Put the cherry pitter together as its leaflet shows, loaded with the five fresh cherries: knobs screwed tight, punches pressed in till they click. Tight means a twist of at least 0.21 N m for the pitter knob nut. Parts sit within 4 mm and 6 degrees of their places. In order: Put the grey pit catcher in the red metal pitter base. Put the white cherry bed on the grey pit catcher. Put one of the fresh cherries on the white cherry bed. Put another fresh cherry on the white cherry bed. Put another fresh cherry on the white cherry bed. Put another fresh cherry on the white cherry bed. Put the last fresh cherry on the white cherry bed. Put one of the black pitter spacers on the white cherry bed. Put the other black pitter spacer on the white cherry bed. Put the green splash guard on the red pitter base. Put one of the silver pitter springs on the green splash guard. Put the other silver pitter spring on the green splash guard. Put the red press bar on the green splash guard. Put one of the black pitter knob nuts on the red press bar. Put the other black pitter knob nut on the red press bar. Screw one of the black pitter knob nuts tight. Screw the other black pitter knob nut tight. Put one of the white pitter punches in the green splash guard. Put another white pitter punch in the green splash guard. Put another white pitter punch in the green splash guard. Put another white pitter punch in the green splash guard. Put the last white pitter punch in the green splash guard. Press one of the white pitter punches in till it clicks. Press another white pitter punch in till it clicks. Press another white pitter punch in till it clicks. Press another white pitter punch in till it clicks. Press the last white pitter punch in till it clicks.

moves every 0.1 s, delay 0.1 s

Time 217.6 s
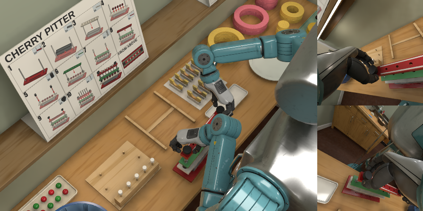C555 R559801462500600500562500421034t515522624i524571626m506572625e609741481 L528801421500600500598500479034t515478624i524429626m507428625e539772346

R500500499500502500500t500505500i500494500m500495500 L500500500500501500500t500495500i500506500m500505500
R500500500500502500500t500504500i500494500m500495500 L500501500500503500500t500499500i500506500m500505500
R500501500500504500500t500499500i500494500m500495500 L500501500500504500500t500501500i500506500m500505500e493500498
R500501500500506500500i500499500m500495500 L500501500500506500500t500499500i499502500m500501500
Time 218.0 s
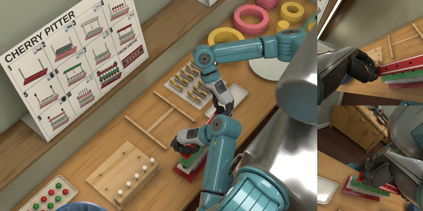C555 R559801462500600500560500420025t515526625i524565626m506566626e610741481 L528801421500600500597500476025t515475625i524435626m507434626e538772346

R500501501500513500500t500506499i499496499m500498499 L500501500499514500500t500493499i499503499m500502499
R500500501500522500500t501513497i499495498m500497498 L501501500499524500500t501487497i499505498m499503498
R500501501500535500500t502518495i499492497m500495497 L500501500500536500500t501483495i499508497m499506497
R499501500500545500500t503516496m499493497 L500500500500546499500t501485496e456490470
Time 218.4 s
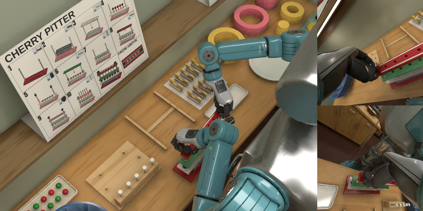C555 R559801462500600500538500408023t514526624i524563626m507565625e614742482 L528801421500600499588500452023t516473624i524435626m506435625e533772342

R499500500500550500500i498492497 L500500500500552499500t501485496i499509497m500507498
R500500500500551501500 L500500500500554499500t500485496
R500500500500551501500t504511497i498493498m500494498 L500500500501554500500
R500500501500551501500t504511498i499494499 L500500500501554499500
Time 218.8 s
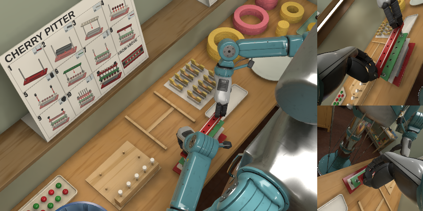C555 R559801462500600501468501405022t513527624i524563625m506565625e631742482 L528801421500600499532499405022t516473624i525436625m506436625e514766331

R499500501499547501500t505512497i499493498 L500500500500549499500
R499500501499541501500t505514497i498492498m500493498 L500500500500542499500
R500500501500535500500t506515496i498491497m499492497 L500500500500536499500
R500500501500530500500 L499500500500531499500
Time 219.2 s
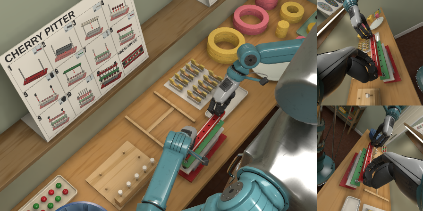C555 R559801462500600500418500443022t513527624i525563626m507565625e646741480 L528801421500600500466500406022t515473624i525436625m506435625e496754331

R500500501500524500500 L499500500500525500500
R500500501500518500500t506515496 L500500500500519500500
R500500501500512500500 L500500500499512500500
R500500501500507500500 L500500500499507500500
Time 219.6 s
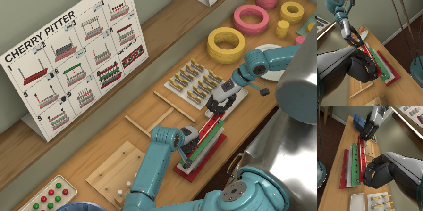C555 R559801462500600500404500472022t513528624i525563625m506565625e652742478 L528801421500600500437500422022t516473624i525436625m506436625e491748335

hold
hold
R500500501500510500500 L500500500500510500500
R500500501500520500500t508515496 L500500500500519500500
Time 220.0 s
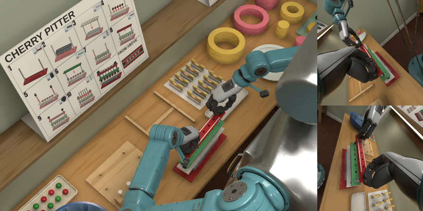C555 R559801462500600500403499477021t513528624i525563625m506565625e653742477 L528801421500600500433500426022t516473624i525436625m506436625e490747337

R500500500500522500500 L500500500500521500500
R500500501500519499500 L500500500500519500500
R500500501500513499500 L500500500500513500500
R500500501500507500500 L500500500500507500500
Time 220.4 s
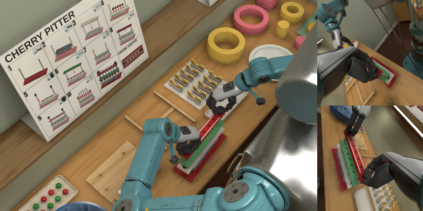C555 R559801462500600500400500504021t513528624i525563625m506565625e655747472 L528801421500600500415500447022t516473624i525436625m506436625e490745342

hold
hold
R500500500500511500500 L500500500500510500500t498485496i498509498
R500500500500520500500 L500500500500519500500
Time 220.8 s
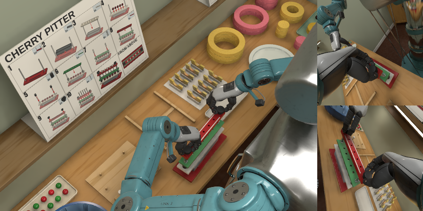C555 R559801462500600500400500509021t513528624i525563625m506565625e655748471 L528801421500600500413500451022t516473624i525436625m506436625e490745344

R501500501500522500500 L500500500500521500500
R501500501500519500500t509516496i497491497 L500500500500519500500
R500500501501513500500 L500500500499513500500
R500500501501507499500e497505496 L500500500499507500500
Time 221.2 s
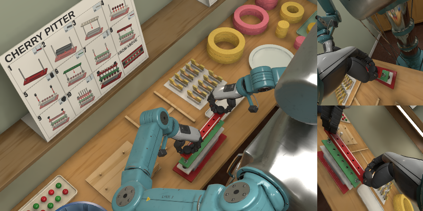C555 R559801462499600499407499537021t513528624i525563625m506565625e655754464 L528801421501600500403501478022t516473624i524436626m506436625e490743350

R500500500500503499500
hold
R501500500500501500500 Lt497485496
hold
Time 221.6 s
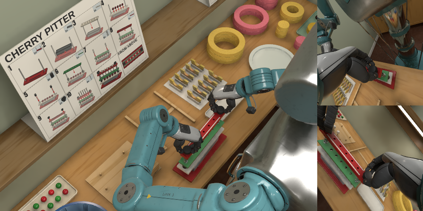C555 R559801462500600500408500540021t513528624i525563625m506564625e654755463 L528801421501600500402501481022t516473624i524436626m506436625e491743352

hold
R500500500500510500500 L500500500500510500500
R500500500500519500500 L500500500500519500500
R501500500500522500500 L500500500500522500500e503492521
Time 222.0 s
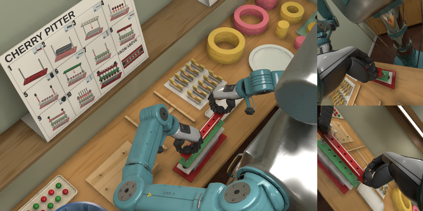C555 R559801462500600500412500548021t512528624i525563625m506565625e654756461 L528801421501600500401501490022t516473624i524436626m506436625e491743353

R501500500500520500500 L500500500500519501500
R500500500500514500500 L500500500500513501500t496485496m501506498
R500500500500507499500 L500500500500507500500
R500500500500503499500
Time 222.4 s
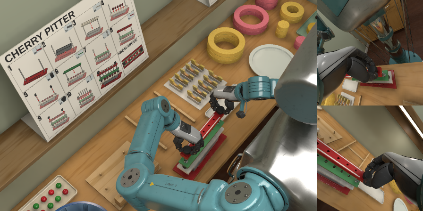C555 R559801462499600500426500567021t512528624i525563625m506565625e650763454 L528801421500600500401500513022t516473624i524436626m506436625e493740360

hold
hold
Rt506508499i498495499m500496499 Lt498493498i499505499m500503499
R501500500500500500500t499500500i500499500m500499500 L500500500500499500500t500499500i500500501m500501500
R501500500500498500500t500499500i500501500m500501500 L500500500500497500500t500501500i500499500m500499500
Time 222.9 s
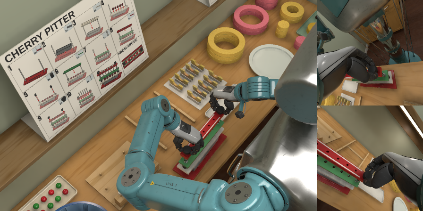C555 R559801462500600500426500568022t512527624i525563626m506565625e650763453 L528801421501600500401501514022t516473624i524435626m507436625e493740361

R501500500500494500500t500499500i500502500m500502500 L500500500500494501500t500502500i500498500m500498500
R501500500500483500500t501498500i500502500 L500500500500484501500t499502500i500498499m500498500
R500500500500471500500t501497500i500503500m500503500 L500500500500472500500t500502500i500497500m500497500
R500501500500458500500t501495500i499507500m500506500 L500500500500459500500t499505500i500493500m500493500
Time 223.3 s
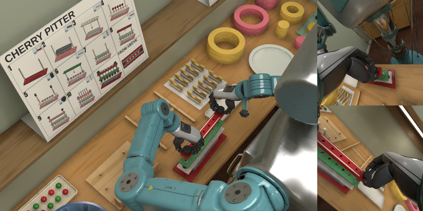C555 R559801462500600500416500554027t512525624i525567626m506567625e652761456 L528801422500600500400500496027t516476625i524433626m507433626e492741358

R500501499500450500500t502496500i499507499 L500501499500450500500t499504500i500494500m500494500
R500500500499447500500t502498500i499504500m500503500 L499500500501447500500t499502500i500497500m500496500
R500499501499449500500 L500500500501449499500
R500498502499451501500t501500500 L501499500501451499500i500500499
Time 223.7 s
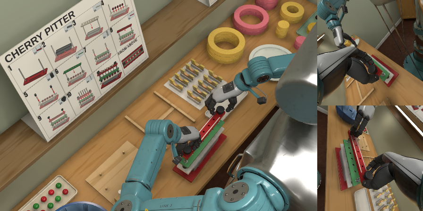C555 R559802462501600501401501486036t514521624i524573625m506573625e654746474 L528801421499600499426499432037t515479625i524427626m507427626e489745341

R500499501499451501500t501500500 L501499500501451500500
R499499500499450500500 L500500500501450500500
R499499499499447500500 L500500500500447500500
R499499499499452500500 L500500500500452500500
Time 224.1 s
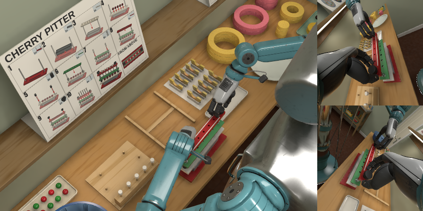C555 R559801462500600501434501425036t515521624i524572626m506573625e644739482 L528801421500600500489500401036t515479625i524427625m507427626e496753331

R499499499499464500500 L500500501500464501500
R499499499499478500500 L499500500500478501500
hold
R500500500
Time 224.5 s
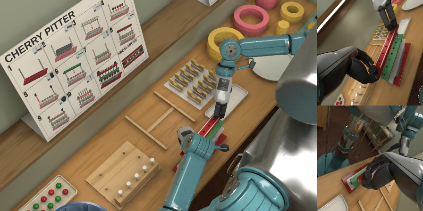C555 R559801462499600500474499404036t515521624i524572626m506573625e632741484 L528801421501600500534500406036t515479625i524427625m507427626e508763331

hold
hold
Rt500503500i500496500m500497500 Lt500496500i500502501m500504500
Rt500505500i500494500m500495500 Lt500494500i500504501m500506500
Ri500493500m500495500 L501501500500501500500i500505500
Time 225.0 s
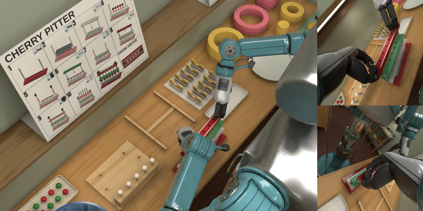C555 R559801462500600500474500404033t515523624i524571626m506571625e631741484 L528801421500600500534500406034t515477625i524428626m507429626e509764331

R500501500500501500500t500505500i500493500m501495500 Lt500495500i500507500m500506500
R500501500500502500500t500504500i500493500m501495500 L500500500500502500500t500500499i500507500m500506500
R500500500500504500500t500499500i500498500m500495500 L500500501500504500500i500506500m500503500
R500500500500508500500t500502500i500497499m500499500 L500500500500508500500t500496499i499502499m500503499
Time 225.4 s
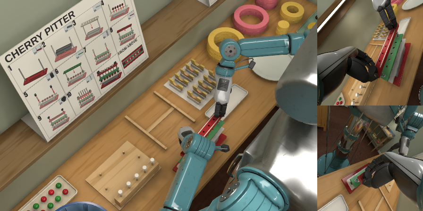C555 R559801462499600500472499404024t515526625i524564626m507566626e632741484 L528801421500600500531500405025t515475625i524435626m507435626e509763331

R501501500500512500500t501508498i499495498m500497498 L500500500500512500500t501489498i499503498m500504498
R501500501500515500500t502514497i499492498m500496498 L500500500500515500500t501484497i499505498m499506497
R500500501500517500500t502516496i498491498m499493497 L500500500500517500500t500487497
R500500501500517500500t503515496 L500500500500516500500m500505498
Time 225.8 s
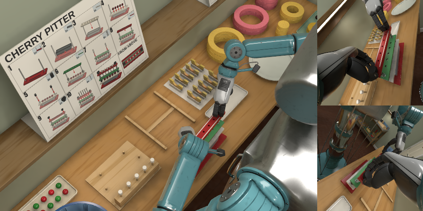C555 R559801462500600500455500411022t513527624i525563626m507566625e636741483 L528801421500600500514500401022t517473624i524435625m506436625e505761330

R499500500500515500500t505515496i498491497m499492497e512495501 L500500501500515500500t498487497i499507498m500505498
R499500501500511500500 L500500501500512499500t497486496i499508498m500506498
R499500501500508500500t508515496 L501500501500508499500t496485496
R499500501500506501500 L501500500500505500500
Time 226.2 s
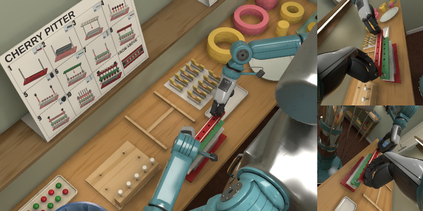C555 R559801461500600500439500421021t510527624i525562626m506565625e640739483 L528801421500600500495500400022t519473624i524435625m506437625e499757330

L501500500500503500500t495485496
R500500501500502500500t510515496 L501500500500502500500
hold
hold
